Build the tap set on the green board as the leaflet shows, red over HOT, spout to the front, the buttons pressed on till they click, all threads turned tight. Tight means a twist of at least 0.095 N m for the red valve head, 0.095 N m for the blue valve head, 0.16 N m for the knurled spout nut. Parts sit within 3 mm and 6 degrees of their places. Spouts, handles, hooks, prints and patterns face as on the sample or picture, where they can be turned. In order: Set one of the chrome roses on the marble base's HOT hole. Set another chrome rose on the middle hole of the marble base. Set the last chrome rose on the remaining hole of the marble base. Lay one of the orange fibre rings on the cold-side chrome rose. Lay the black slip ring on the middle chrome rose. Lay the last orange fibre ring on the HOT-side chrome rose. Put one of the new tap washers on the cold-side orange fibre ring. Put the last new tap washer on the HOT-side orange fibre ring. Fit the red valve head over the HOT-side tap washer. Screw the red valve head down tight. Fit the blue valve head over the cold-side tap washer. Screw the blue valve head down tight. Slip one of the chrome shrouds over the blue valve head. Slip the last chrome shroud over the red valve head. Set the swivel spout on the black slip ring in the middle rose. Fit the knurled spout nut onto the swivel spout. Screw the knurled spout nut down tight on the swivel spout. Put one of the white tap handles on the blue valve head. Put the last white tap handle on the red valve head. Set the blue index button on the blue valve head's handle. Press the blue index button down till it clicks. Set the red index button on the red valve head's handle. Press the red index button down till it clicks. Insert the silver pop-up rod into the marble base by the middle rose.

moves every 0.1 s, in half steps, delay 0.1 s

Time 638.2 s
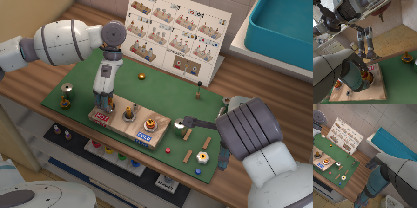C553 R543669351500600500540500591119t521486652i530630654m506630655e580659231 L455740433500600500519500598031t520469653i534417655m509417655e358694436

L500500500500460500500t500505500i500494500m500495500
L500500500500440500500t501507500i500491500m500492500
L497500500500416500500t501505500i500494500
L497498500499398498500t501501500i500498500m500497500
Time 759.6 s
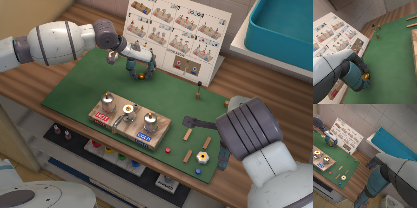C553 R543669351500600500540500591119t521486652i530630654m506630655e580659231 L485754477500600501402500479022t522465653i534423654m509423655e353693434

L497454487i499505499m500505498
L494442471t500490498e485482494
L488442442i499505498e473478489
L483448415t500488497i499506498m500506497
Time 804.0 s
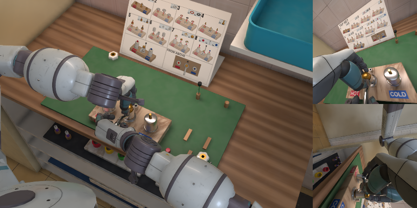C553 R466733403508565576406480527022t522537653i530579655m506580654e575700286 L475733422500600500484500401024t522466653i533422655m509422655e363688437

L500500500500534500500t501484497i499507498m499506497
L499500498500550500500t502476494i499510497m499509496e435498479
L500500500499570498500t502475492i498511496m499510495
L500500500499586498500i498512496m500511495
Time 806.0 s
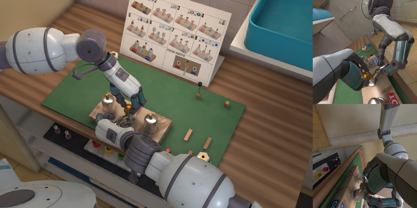C553 R466733403508565576406480528022t522537653i530578654m506580654e575700286 L476734422501600500413501549018t520462653i535421656m508427653e344690430

L502498496500596503500t502486496i497512496m501501500e586500537
L500498497500606503500
L500498497501610502500t502488497i497510497m501500501e612500537
L500498497503612503500i497511496m501500500
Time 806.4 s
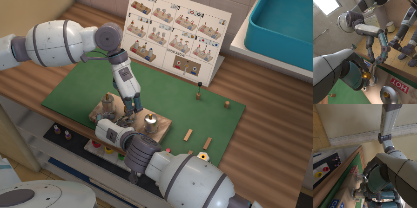C553 R466733403508565576406480528022t522537653i530579654m506580654e575700286 L476734422502600500464501593018t521462653i535421655m509427653e363690437

L499498498503604503500e607500525
L499498498501588504500
L497496500502562506500t501486496i497514496m500501500
L497498500504530505500t502484495i497515495m500503499
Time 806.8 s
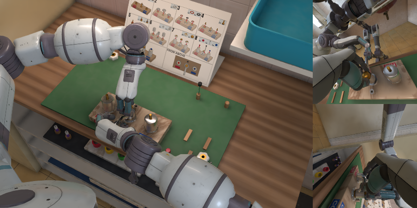C553 R466733403508565576406480528022t522537653i530579654m506580654e575700286 L476734422502600499532501595019t521462653i534421655m509426653e380691441

L497498500503508503500t502483495
Li497516495
Lt502482495
L500500500500500500500
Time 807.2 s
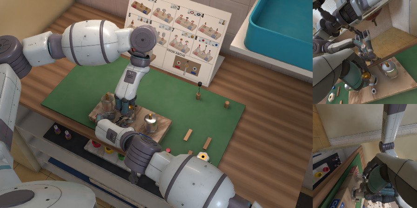C553 R466733403508565576406480527022t522537653i530579654m506580654e575700286 L476734422501600499539500592018t521462653i534421655m508426653e382691441

hold
hold
hold
L500500500500500500500
hold
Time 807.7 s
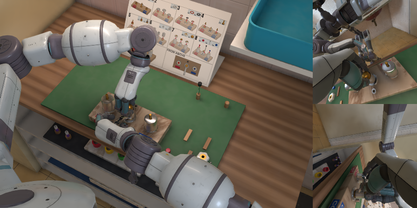C553 R466733403508565576406480527022t522537653i530579654m506580654e575700286 L476734422501600499539500592018t521462653i534421655m508427653e382691441

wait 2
L498498501t502486496i498512496m501502500
L497496500501498502500t501495499i499504499m500501500
Lt500501500i500499500m500499500
R499500498 L498498501501496502500
L497496503500488500500t500501500i500499500
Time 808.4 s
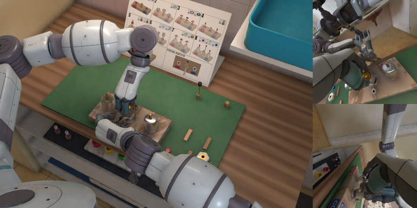C553 R466733403508565576406480527022t522537653i530579654m506580654e575700286 L476734422500600500538500592021t521464653i535420655m508426653e382691441

L497496503500478500500m500499500
L497496500500460500500t500503500i499498500m500497500
L497496500500440500500t500507500i499494499m500491500
L497496500499416498500t501508499m501489500e418494483
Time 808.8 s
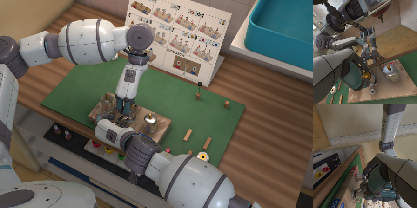C553 R466733403508565576406480527022t522537653i530579654m506580654e575700286 L476733422500600500517500599025t521466653i534418655m508423653e375691440

L498498501499398498500t501504500m501492501
L498498501499390498500i500499500
L497500500499390498500t500499500i500501500e387492462
L497500500497394497500
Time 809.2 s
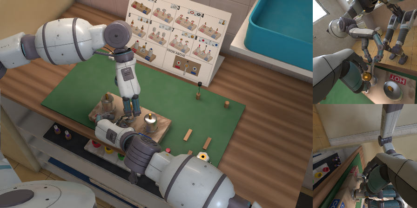C553 R466733403508565576406480527022t522537653i530579654m506580654e575700286 L476733422499600501447499585038t521471653i534413655m509414654e354690434

L497500500497400497500t500499500
L497500500499408496500
L498500501500416497500
L498500501500420497500
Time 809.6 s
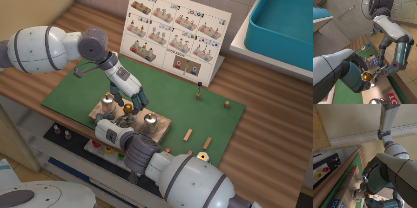C553 R466733403508565576406480527022t522537653i530579654m506580654e575700286 L475733422499600500405499531036t521470653i534414655m509414654e339689428

L500500500500420497500
L499500498500420497500
L499500498502420499500
L499502498500418500500e519492513
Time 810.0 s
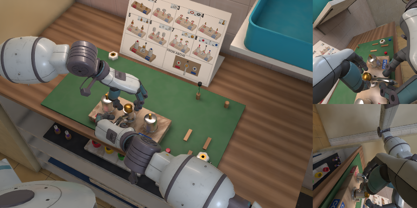C553 R466733403508565576406480527022t522537653i530579654m506580654e575700286 L475733422500600499403500474036t521470653i534414655m509414654e336689426

L500502500500416500500
L500500500501412502500
L500504500501406502500
L501504502501406502500e600494544
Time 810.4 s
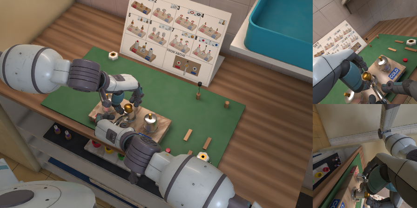C553 R466733403508565576406480527022t522537653i530579654m506580654e575700286 L475733422500600499437499423036t521470653i534414655m509414654e347688432

L500504500501416502500
L502502499503436503500
L500502497503466503500
hold
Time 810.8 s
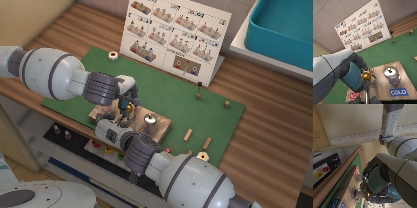C553 R466733403508565576406480527022t522537653i530579654m506580654e575700286 L475733422501600499485499401036t521470653i534414655m509414654e363688437

hold
hold
Lt500498500i500503500m500503500
L499500498500502500500t500494500i500506500m500506500
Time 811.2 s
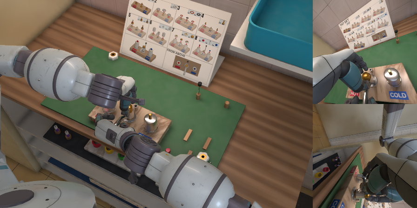C553 R466733403508565576406480527022t522537653i530579654m506580654e575700286 L475733422500600500486500401035t522470653i534414655m509414654e364688438

Lt500491500i500509500m500509500
L498500501500504500500t500496500i500505500m500505500
L500500500500512500500t499502500i500505500m500505500
L501502502500522500500t500495498i500502499m500501499
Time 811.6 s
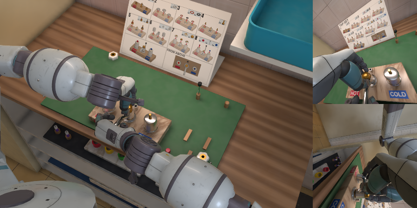C553 R466733403508565576406480527022t522537653i530579654m506580654e575700286 L475733422500600500484500401024t522466654i534421655m509421654e362688437

L500502503500540500500t501485496i499506498m499505498
L498500501500558500500t502476494i498509497m499508497
L500498500499578498500t502475493i498510497m499508497
L500498500500590497500i498511497m500509496
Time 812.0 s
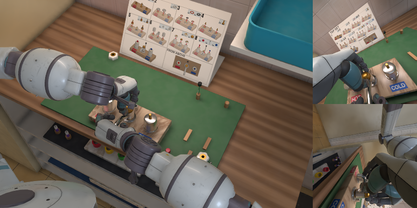C553 R466733403508565576406480527022t522537653i530579654m506580654e575700286 L475734422499600500458500409021t522464653i534422654m508423654e354688434

L501498502500592497500
L503498500499588496500i498513496
L504498499497584497500
L506496495497580497500
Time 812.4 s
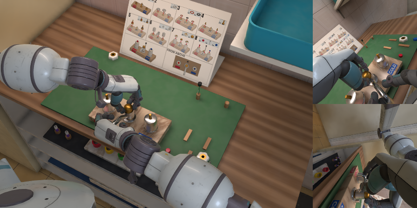C553 R465733404508565576406480527023t522537653i530581655m506580654e575700286 L474734423499600501409499459019t525462653i535420655m507426653e336689426

Ri500497500 L506498495499578498500t498479493i497515495m501506497e496494501
L505498493499578498500
L505496493499580498500
Ri499495499 L505496490497582500500
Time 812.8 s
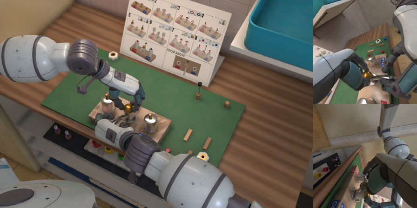C553 R465733404508565576406480527023t522537653i530582655m506580654e575700286 L475734423500600501401500514017t523461653i535420655m508427652e337689427

L504496489498586501500i497517495m501502499
Ri500499499 L504498492498594501500e575502536
Ri500501500 L502496493498600501500e588500539
L500496494500606503500
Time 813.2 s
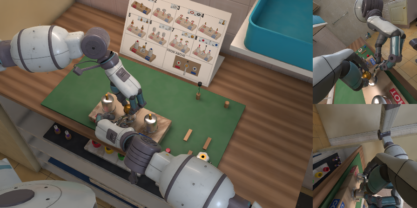C553 R466733403508565576406480528021t522537653i530577654m506580654e575700286 L476734422501600500429501571017t518461652i535421655m508427652e351689433

L500498494500610503500t506480494i497515495
L499498496501612504500e621504534
L497496497503606503500
L499496498503590503500e591496518
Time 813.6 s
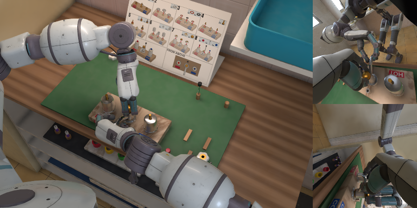C553 R466733403508565576406480528022t522537653i529579655m506580654e575700286 L476734422502600499501501600017t519461652i535421655m508427652e373691440

L497498500503566503500
L496496501503536503500
hold
Lt506480494i497516495
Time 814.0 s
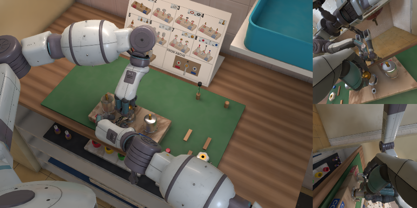C553 R466733403508565576406480527022t522537653i529579655m506580654e575700286 L476734421501600499540500592017t519461652i535420655m508427653e382691441

hold
L497500500500500500500
hold
hold
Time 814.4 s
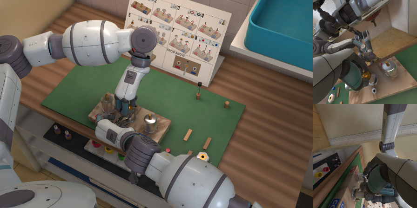C553 R466733403508565576406480527022t522537653i529579655m506580654e575700286 L476734421501600499541501591017t519461652i535420655m508427652e382691441

L498498501t507480493i497517494m500503499
hold
L500500500500500500500
hold
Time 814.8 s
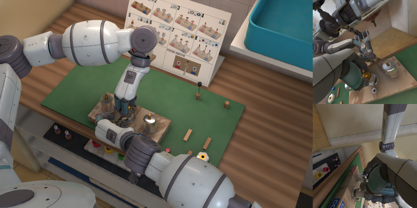C553 R466733403508565576406480527022t522537653i529579655m506580654e575700286 L476734421501600499541501591017t521461652i535420655m508427652e382691441

Lm500502500
hold
Rt500502500i500497500m500498500 Lt504486497i497512497m500501500
R500498497t500505500i500495500m500495500 L498498501503498500500t501497499i499503499m500500499
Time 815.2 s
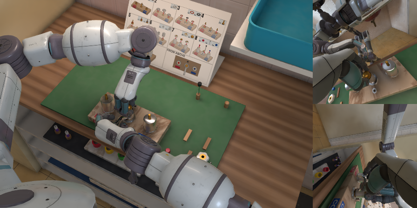C553 R466733403508565576406480527021t522537653i529578655m506579654e575700286 L476734421501600499541501591017t521461652i535420655m508428652e382691441

R500498494i500495500 L497496503503496500500t500501500i500499500m500499500
Rt500504500i500494500m500495500 L497496503501494502500
Rt500499500i500499500m500495500 L498498501500492500500t500501500m500499500
Rt501508498i500494498m500498499 L498498501500486500500i500500499m500499500
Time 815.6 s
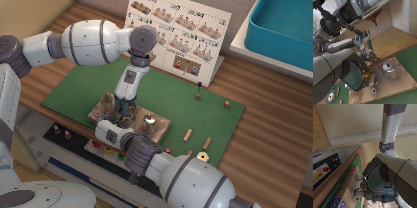C553 R466733402508565576406480527013t521540654i530574655m506573654e575700285 L476734422500600500537500593021t521463653i535418655m508426653e381691441

Rt502522492i500486494m500495497 L497496500500476500500t500504500i500497500m500496500
Rt504533487i500479491m500493496 L498494501500456500500t501508500i499494499m500490500
L498496501500436500500t501508500i499495500m501488501e438494489
Rt504530488i499477491m500495498 L497498500500412500500t501504501i499498500m501492502
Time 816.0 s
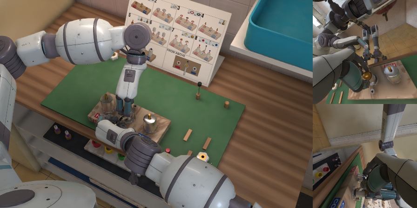C553 R466733403508565576406480528006t522544652i531573655m506568652e575700285 L476733422500600501508500600034t521470653i534413654m508417653e374691440

L497498500499396498500m501497501
Rt503528489i498478491 L497498500497390497500
Rt503526490i498479492m501497499 L497500500497392497500t500499500e386490460
Rt503523491i498481493m501498499 L497500500497398497500
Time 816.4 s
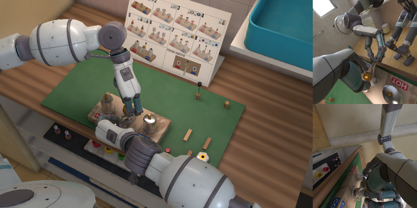C553 R466733403509565576406480528006t522544652i531574655m506568652e575700285 L476733422499600501444499583037t521471654i534413655m509414654e358690436

Rt502521492i498483493 L497498500497404497500
Rt502520493m500499499 L497500500499410498500
Rt502519494i499483494 L497502500500416497500
L499502498500420497500
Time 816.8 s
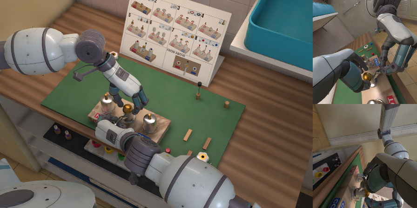C553 R466733403509565576406480528007t521544652i529574655m506569652e575700285 L475733422499600500403499522036t522470653i534413655m509414654e339689427

L499500498500422497500
L500500500500422497500
L500500500502422499500
Rt503518494i500484494 L499500498500420500500
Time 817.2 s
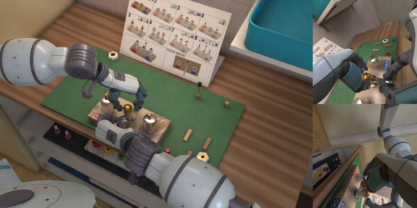C553 R466733403509565576406480528007t521544653i529574655m506569652e575700285 L475733422500600499406500467036t522470653i534413655m509414654e336689426

Rt503517494 L499500498500416500500e538490523
Ri500485494 L498502501501412502500
L500502500501406502500
Rt503518494i500484494 L502504499501406502500
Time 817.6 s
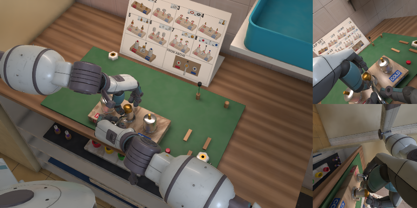C553 R466733403509565576406480528007t521544653i530574655m506568652e575700285 L475733422501600498444499417035t521470653i534413655m509414654e347687431

Rt503520493i500483494 L502504499503416503500
Rm500498499 L500504500503436503500
L500502500503466503500
hold
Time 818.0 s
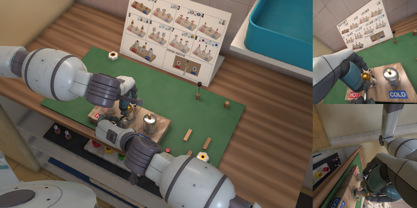C553 R466733403509565576406480528006t522544653i531574655m506568652e575700285 L475734422501600500486500401036t521470653i534413655m509414654e363688437

hold
hold
hold
L497500497t500497500i500504500m500502501
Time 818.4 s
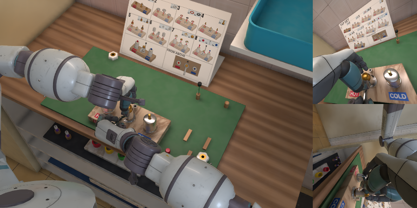C553 R466733403509565576406480528006t522544653i531574655m506568651e575700285 L475734422500600500487500401036t521470653i534413655m509414654e364688438

L495500497t500494500i500507500m500506501
L495500497500502500500t500491500i500510500m500509500
L499500498500506500500t500489500i500506500m500511500
L500500500500512500500t500502500i500506500m500506500e483496496
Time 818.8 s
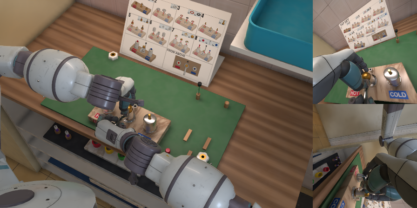C553 R466733403509565576406480528006t522544653i531574655m506568651e575700285 L474733421500600500485500401022t522464654i534421655m509422655e363688437

L498500501500522500500t500498499i499503499m500501499
L498502501500540500500t501485495i498508497m499506496
L500502500499558498500t502471490i498513495m499511494
L500500500499578498500t504462486i497518494m499516493
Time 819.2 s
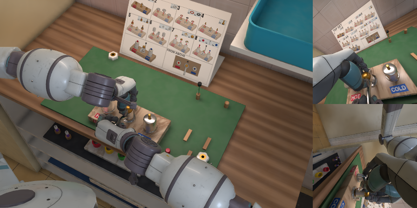C553 R466733403509565576406480528006t522544653i531574655m506568651e575700285 L474734422499600500459500409020t522464653i534423655m509423654e353688434

L500498500499590498500i497518494
L502498499500592497500t503464486
L503498497499586496500i496521492
L506498495497584497500t499466486m500512494
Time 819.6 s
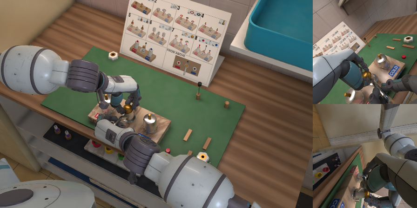C553 R465733403509565576406480528006t523544653i531574655m506568651e575700286 L473734422499600501413500451017t526461653i535419655m507428653e337689426

L508496494497582497500
Rt502518494i498482493m500499500 L508496491499580498500t496468487i496524491m501508495e498494501
L508496491497578500500i496522493m502505497
L508496488497580500500t495470488i495525491m502502498
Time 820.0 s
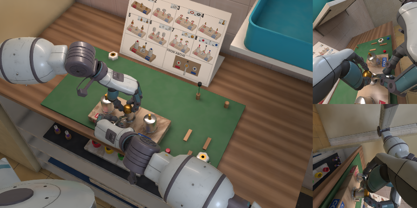C553 R466733403509565576406480528006t522544653i530574655m506568652e575700285 L474734423500600501400500506015t523460653i536420655m507431652e335688425

L507496489498582501500
L505496490498586501500t499471489i495522493
L504496489498594501500m501504498e572500536
L504496489498600501500t499472489e592500541
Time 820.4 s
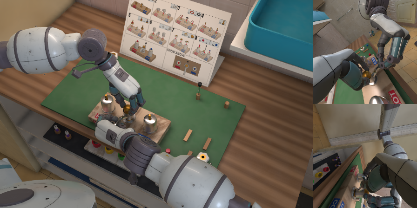C553 R466733403509565576406480528006t522544653i529574655m506568652e575700285 L475734422501600500423501563015t522460653i537420655m507429652e346689431

L502496490500606503500t500473490i494521493m501504499e603502541
L501496492501610504500e612504539
L499496493503612503500
L498496494503608503500t502475491i495519494m501504499
